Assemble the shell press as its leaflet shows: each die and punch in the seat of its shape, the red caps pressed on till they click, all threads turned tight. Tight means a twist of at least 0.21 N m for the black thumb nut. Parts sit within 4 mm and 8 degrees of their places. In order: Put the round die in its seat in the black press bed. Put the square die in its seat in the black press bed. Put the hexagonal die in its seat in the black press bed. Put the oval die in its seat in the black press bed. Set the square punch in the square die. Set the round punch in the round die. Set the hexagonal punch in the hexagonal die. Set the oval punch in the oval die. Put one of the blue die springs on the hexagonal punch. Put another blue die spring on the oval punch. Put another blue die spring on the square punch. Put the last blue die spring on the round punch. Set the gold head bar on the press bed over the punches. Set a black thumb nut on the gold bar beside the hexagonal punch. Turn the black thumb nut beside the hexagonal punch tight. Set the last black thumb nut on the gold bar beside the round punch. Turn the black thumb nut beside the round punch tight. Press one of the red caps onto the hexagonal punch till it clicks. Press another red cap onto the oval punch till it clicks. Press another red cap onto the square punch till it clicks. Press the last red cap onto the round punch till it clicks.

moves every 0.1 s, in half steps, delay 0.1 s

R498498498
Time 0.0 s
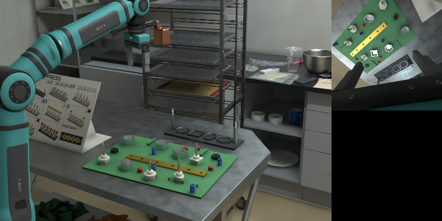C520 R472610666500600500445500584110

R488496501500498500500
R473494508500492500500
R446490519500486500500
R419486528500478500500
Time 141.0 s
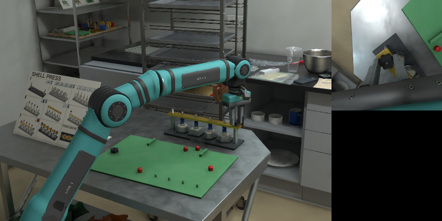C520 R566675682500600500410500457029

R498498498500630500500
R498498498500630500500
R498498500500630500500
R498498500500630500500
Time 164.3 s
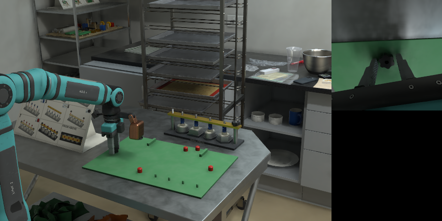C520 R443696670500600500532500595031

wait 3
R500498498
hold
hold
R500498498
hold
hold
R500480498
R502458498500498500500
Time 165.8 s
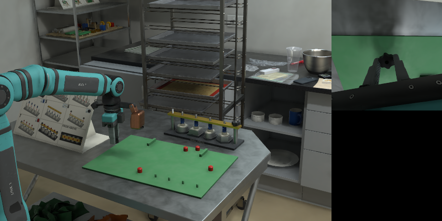C520 R445682671500600500522500597029

R541414536500456500500
R552426545500456500500
R561440554500456500500
R567454561500454500500
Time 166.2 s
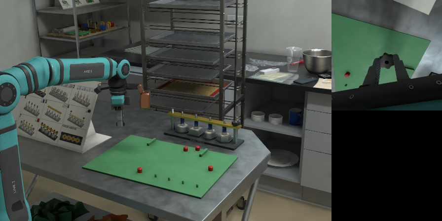C520 R453668679500600499496501600029

R572468565502454500500
R574478565502454500500
R576488567502456500500
R576494567500456500500
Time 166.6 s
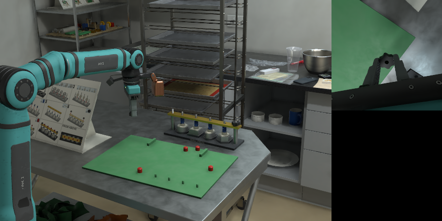C520 R466664690500600500469500595029

R576498567500456500500
R578498568500456498500
R578498568502456498500
R578498568502454500500
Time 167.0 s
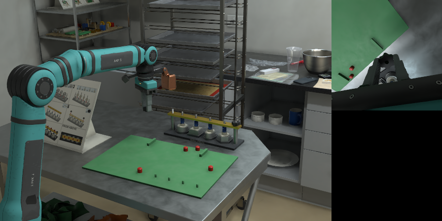C520 R479664702500600499445500583029

R576500567502454500500
R576502567500456500500
R578504570500458500500
R578506568500462500500
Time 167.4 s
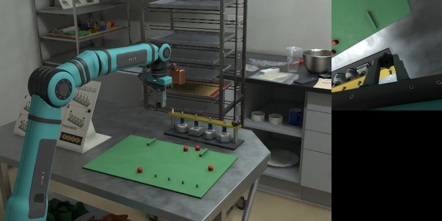C520 R491664713500600500426500568029

R567512557502474500500
R548514541502486498500
R526510521
hold
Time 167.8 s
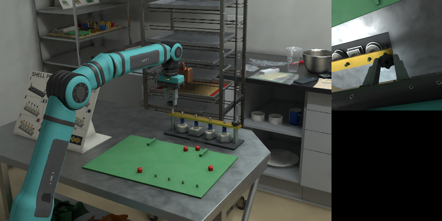C520 R503667723500600500417500556029

R502498500500500500500
hold
hold
R500510498
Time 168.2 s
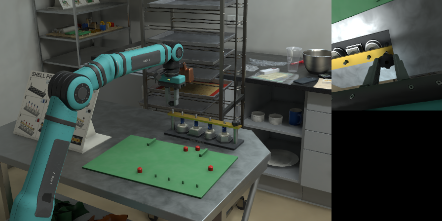C520 R503667724500600500417500556029

R500520500
R500528500
R500528500
R500524498
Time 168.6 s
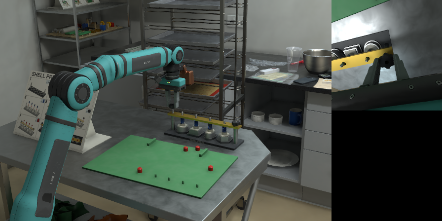C520 R503671724500600500417500556029

R498522498
R498514498
R498506498
R500500498
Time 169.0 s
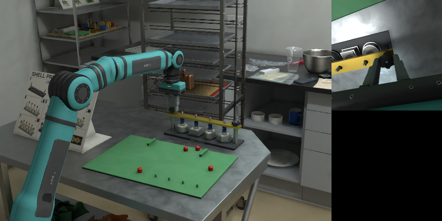C520 R503674724500600500417500556029

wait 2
R500500498500542500500
R500500498500584500500
R500500498500614500500
R500500498500624500500
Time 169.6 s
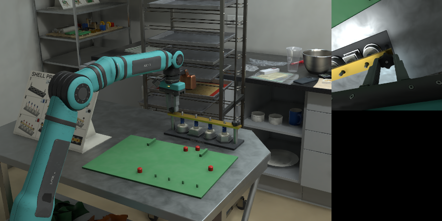C520 R503675724500600500436500577029

R500500498500626500500
R500500498500626500500
R500500498500626500500
R500500498500626500500
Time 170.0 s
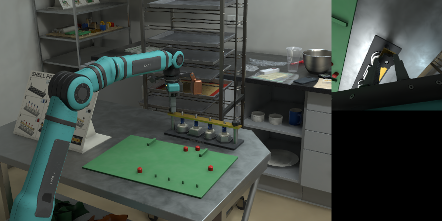C520 R503675724500600500505500600029

R500498498500628500500
R500498498500628500500
R500498498500626500500
R500498498500626500500
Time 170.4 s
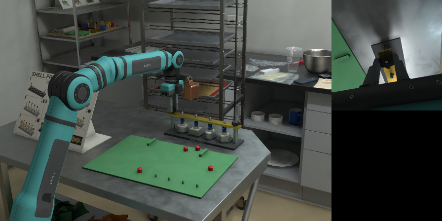C520 R503675724500600500566500575029

R500498498500626500500
R500498498500628500500
R500498498500626500500
R500498498500620500512
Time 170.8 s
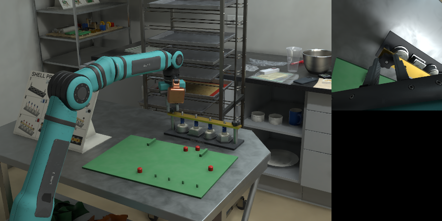C520 R503675724500600500600500500029

R500498498500584502500
R500498498500546502500
hold
R498496498500496500500
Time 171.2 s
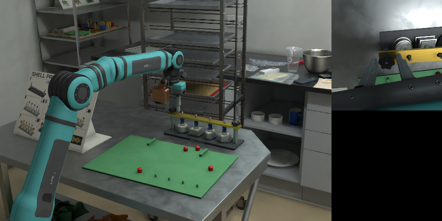C520 R503675724500600500590500456041

R498496498500456500500
R498496498500414500500
R500496498500384500500
R500496498502374500500
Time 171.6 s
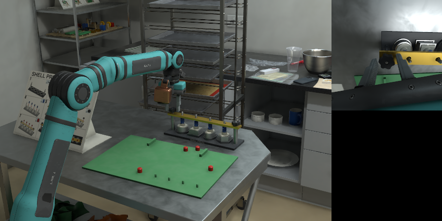C520 R503675724500600500599500484041

R500496498502370500500
R498496496502370500500
R498496496500370498500
R498498498500370498500
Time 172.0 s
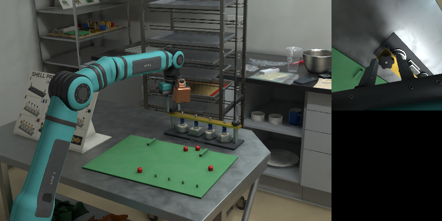C520 R503675724499600500587501550041

R500498498500370498500
R500498498500370500500
R500496498500370500500
R498496498502372500500
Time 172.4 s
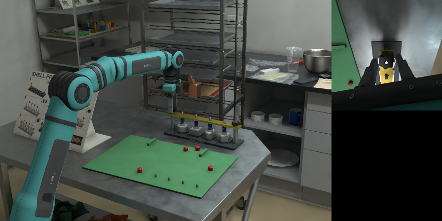C520 R503675724500600500517501599041

R498496498502372500500
R500496496502370500500
R500496496500370500500
R500498498500370500500
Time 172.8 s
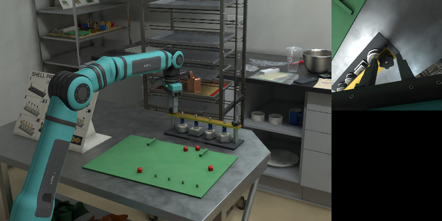C520 R503675724500600500443500582041

R498498498500370500500
R498498498500370500500
R498496496502370500500
R500496498502372500500
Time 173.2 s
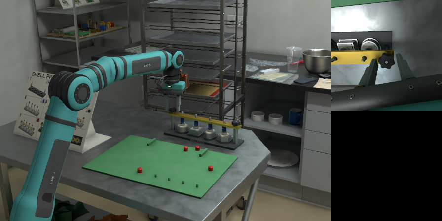C520 R503675724500600499404500527041

R500496496500372500500
R500496498500370500500
R498498498500370500500
R498496498500370500500
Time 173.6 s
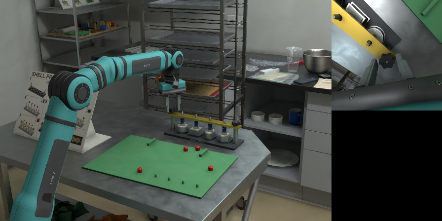C520 R503675724500600500418500443041

R498496496500370500500
R500496496500370500500
R500498496500370500500
R500498498498372500500
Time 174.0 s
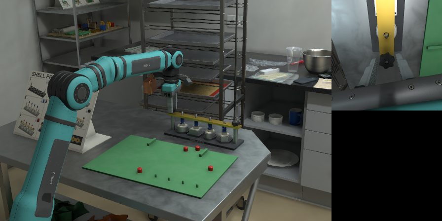C520 R503675724500600500482500402041

R500498498498372500500
R498496498498378500500
R500496498500414500500
R498496498500454500500
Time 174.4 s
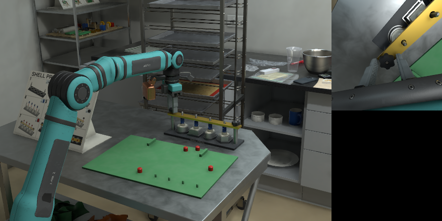C520 R503675724500600500554500416041

hold
R498498498500498500460
hold
hold
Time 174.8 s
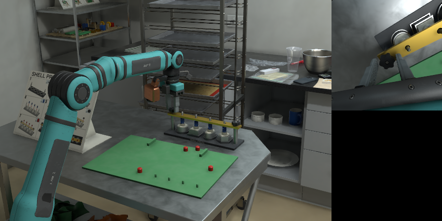C520 R503675724500600500563500423029

hold
R500496498500508500500
R500496498500544500500
R500496498500584500500
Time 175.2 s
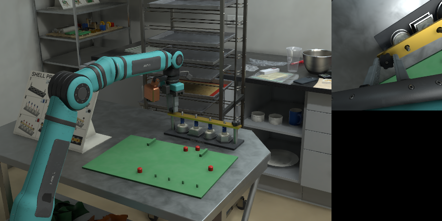C520 R503675724500600500561500421029

R498496498500616500500
R498496498500626500500
R498496498500630500500
R498496498500630500500
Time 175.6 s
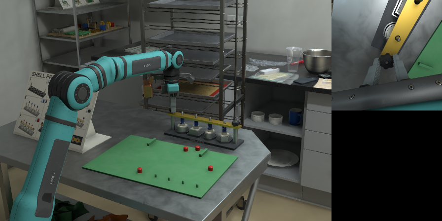C520 R503675724500600500490500401029

R498496498500630500500
R500496498500630500500
R500496498500630500500
R500496498500630500500
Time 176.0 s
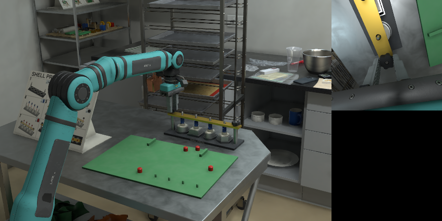C520 R503675724500600500422500437029

R500496500500630500500
R500496500500630500500
R500496500500630500500
R500496500500630500500
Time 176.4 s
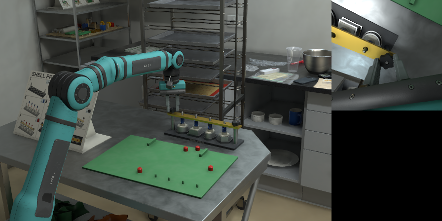C520 R503675724500600500400500510029

R500496500500630498500
R500496500500630498500
R500496498500630498500
R500496498500628498500
